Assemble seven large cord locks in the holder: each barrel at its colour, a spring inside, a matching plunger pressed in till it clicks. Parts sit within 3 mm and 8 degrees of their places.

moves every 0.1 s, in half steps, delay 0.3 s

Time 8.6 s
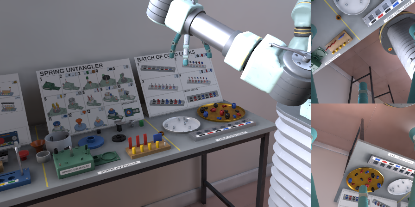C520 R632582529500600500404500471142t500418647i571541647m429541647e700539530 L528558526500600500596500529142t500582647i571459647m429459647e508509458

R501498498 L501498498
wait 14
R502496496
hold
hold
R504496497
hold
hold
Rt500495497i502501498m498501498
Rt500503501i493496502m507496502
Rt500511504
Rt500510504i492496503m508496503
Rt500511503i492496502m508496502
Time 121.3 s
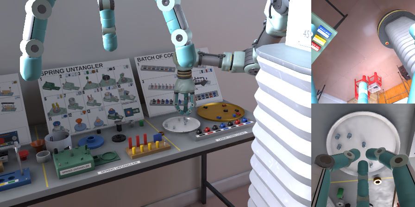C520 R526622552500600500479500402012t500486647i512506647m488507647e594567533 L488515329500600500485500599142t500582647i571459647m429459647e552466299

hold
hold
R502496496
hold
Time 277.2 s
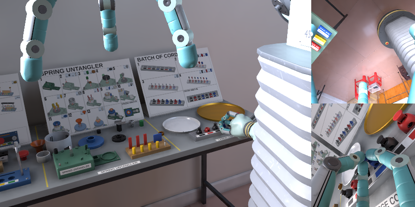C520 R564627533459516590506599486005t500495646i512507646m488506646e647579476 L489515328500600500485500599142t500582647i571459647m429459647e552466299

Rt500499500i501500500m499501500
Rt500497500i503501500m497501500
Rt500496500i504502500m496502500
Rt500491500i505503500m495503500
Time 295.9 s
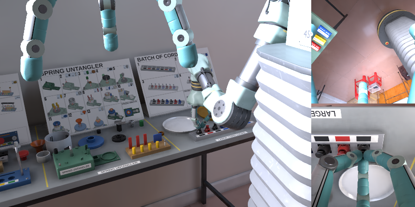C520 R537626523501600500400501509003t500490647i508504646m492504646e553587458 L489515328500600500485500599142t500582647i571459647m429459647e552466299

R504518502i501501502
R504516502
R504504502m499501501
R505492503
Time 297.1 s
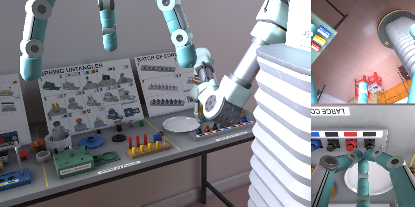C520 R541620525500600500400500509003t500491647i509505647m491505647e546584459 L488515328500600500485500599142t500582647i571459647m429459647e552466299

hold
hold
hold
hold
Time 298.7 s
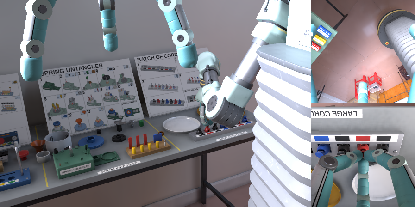C520 R546625527500600500400500509004t500490647i509505646m491505647e549585460 L489515328500600500485500599142t500582647i571459647m429459647e552466299

R503518499m501500500
Ri500500501
R502512501
R502502501m501499499
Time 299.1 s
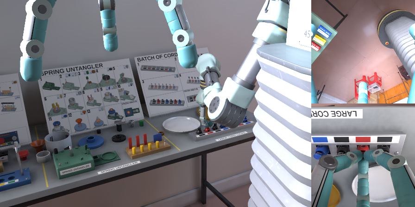C520 R546627527500600500400500509003t500491646i508505646m491505647e550586460 L489515328500600500485500599142t500582647i571459647m429459647e552466299

R502488501m501498499
R507470504i500500501
R514454507
R529454514
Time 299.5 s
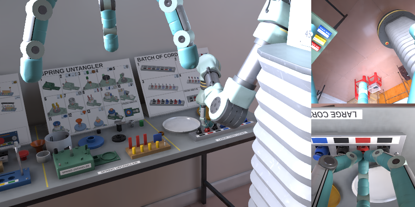C520 R546627527500600500400500509003t500491646i508505646m491506647e551586460 L489515328500600500485500599142t500582647i571459647m429459647e552466299

R538466519m500500501
R541482520e485492526
R536492518m500501500
R525496512
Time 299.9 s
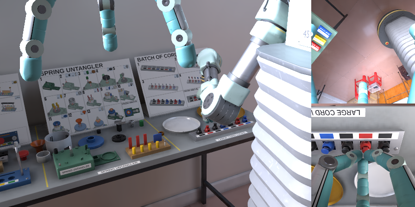C520 R547622528500600500400500509003t500490647i508505647m492504646e545583462 L488515329500600500485500599142t500582647i571459647m429459647e552466299

hold
hold
hold
R503514499
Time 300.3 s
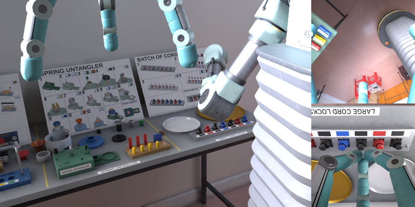C520 R554619531500600500400500509003t500490647i508505647m492505646e544582466 L489515328500600500485500599142t500582647i571459647m429459647e552466299

R504528500
R504536500
R503530499
R502522501
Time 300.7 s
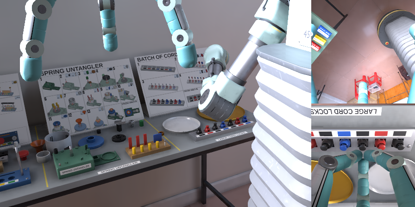C520 R555620531500600500400500509003t500490647i508505647m492505646e544582466 L488515328500600500485500599142t500582647i571459647m429459647e552466299

R500514500
R502512501
R503512499
R503516499
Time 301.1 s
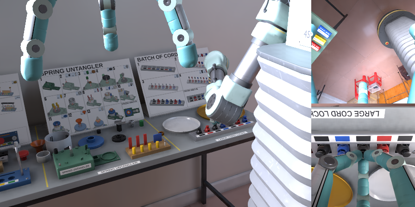C520 R555626531500600500400500509003t500490647i508505647m492505646e549585465 L489515328500600500485500599142t500582647i571459647m429459647e552466299

R502520501t500501500i501500500
Rm500500501
R502514501
R502504501
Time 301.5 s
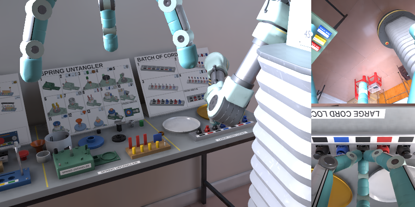C520 R555627531500600500400500509003t500490647i508505646m492505646e550586464 L489515328500600500485500599142t500582647i571459647m429459647e552466299

R504490502
R507472504i501501501m499500501
R514456507
R530454512i499500500
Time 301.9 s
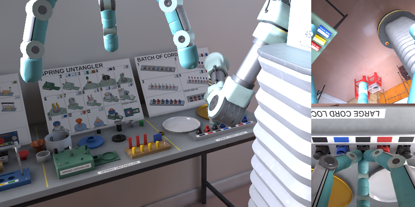C520 R555627531500600500400500509003t500490647i508505646m492505646e551586464 L489515328500600500485500599142t500582647i571459647m429459647e552466299

R540466518e473482531
R544482519e485490531
R537492516e490492524
R523496511e496498513
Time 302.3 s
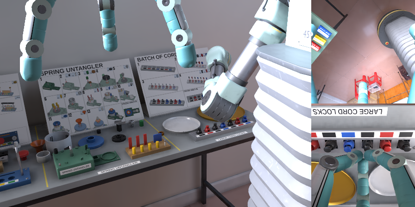C520 R558621533500600500400500509003t500491647i509505647m492505647e546583467 L488515329500600500485500599142t500582647i571459647m429459647e552466299

R511498505e498498504
Re501500498
hold
hold
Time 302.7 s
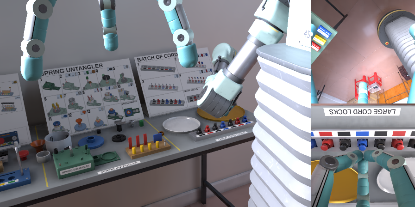C520 R563619535500600500400500509003t500491647i508505646m491505647e544582472 L489515328500600500485500599142t500582647i571459647m429459647e552466299

R503512499
R503528499
R504534500
R503530499
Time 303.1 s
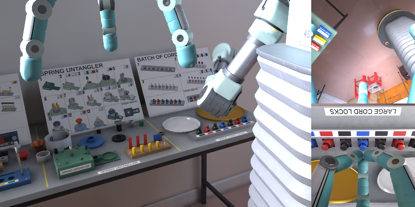C520 R563619535500600500400500509003t500491647i508505646m491505647e544582472 L488515328500600500485500599142t500582647i571459647m429459647e552466299

R503520499
R503514499
R502506501
R502502501503496499500
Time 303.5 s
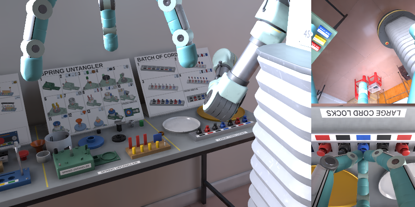C520 R563625535500600500400500509003t500491647i508505646m491505647e548584470 L489515328500600500485500599142t500582647i571459647m429459647e552466299

R502500501501484498500t500499500
R502500501500470500500
R502500501500460500500
R502500501500458500500i501500501m501501500
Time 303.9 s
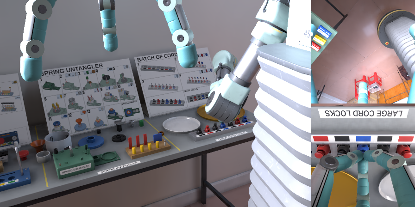C520 R563626535500600501400500508002t500491647i508505646m492504647e550585470 L489515328500600500485500599142t500582647i571459647m429459647e552466299

R503500499500470500500
hold
R503506499i501500500
R503512499m500501499
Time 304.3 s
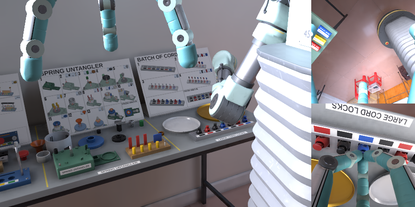C520 R563626535500600501401500489003t500490647i508505646m491504647e552587469 L489515328500600500485500599142t500582647i571459647m429459647e552466299

R503516499
R502518501
R502518501i501500501
R502514501t500503499i498499499m502499499
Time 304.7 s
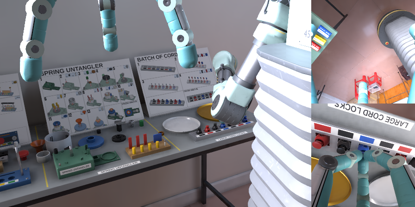C520 R563627535500600501402500482003t500490647i508505646m492505646e554587469 L489515328500600500485500599142t500582647i571459647m429459647e552466299

R502504501t500506497i494497497m506497497
R504490502
R506470505498504499500
R514454507500510500500i494496497m506497497
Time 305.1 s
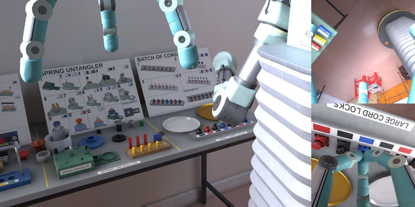C520 R563627535500600501402500482003t500491646i508505645m492505645e554588469 L489515328500600500485500599142t500582647i571459647m429459647e552466299

R528454511500524500500t500505498i494496497m506496497e447468534
R541466516500534500500t500506497i493495496m507496496
R543482517500536500500t500507497i492495495m508495495
R539490517500532500500t500498501i502501502m498501502
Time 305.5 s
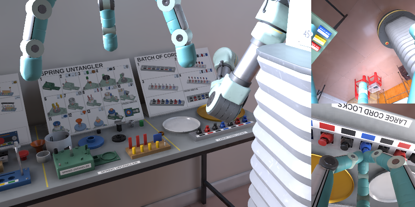C520 R564623536500600500401500484000t500493645i506504645m493504645e550586471 L488515329500600500485500599142t500582647i571459647m429459647e552466299

R525496512500522500500
hold
hold
hold
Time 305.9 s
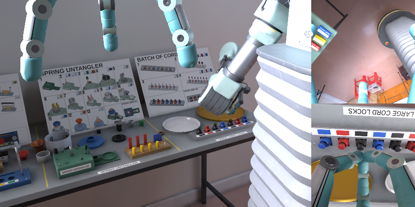C520 R571619539500600501400500506001t500492646i507504646m492504646e545582478 L489515328500600500485500599142t500582647i571459647m429459647e552466299

R501514498
R502528496498500499500
R504534497
R503530499
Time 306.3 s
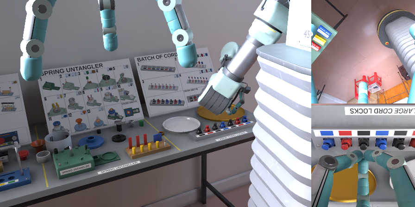C520 R572619539500600501400500509003t500491646i508505647m491505647e545582479 L488515329500600500485500599142t500582647i571459647m429459647e552466299

R502520501
R500514500
R502510501
R503514499
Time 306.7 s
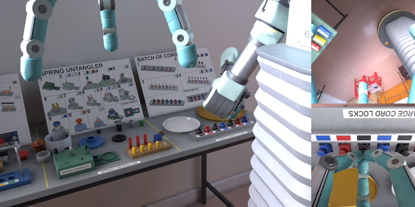C520 R572624539501600500400501509003t500491646i508505647m491505647e549584477 L489515328500600500485500599142t500582647i571459647m429459647e552466299

R503516499
R503518499
R502518501
R502516501t500499501
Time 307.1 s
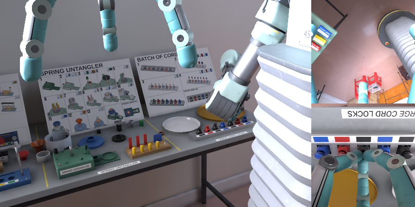C520 R572627539501600500400501509002t500491646i508504646m492504647e551585476 L489515328500600500485500599142t500582647i571459647m429459647e552466299

R502504501
R504492502
R507472504m501501500
R514456507
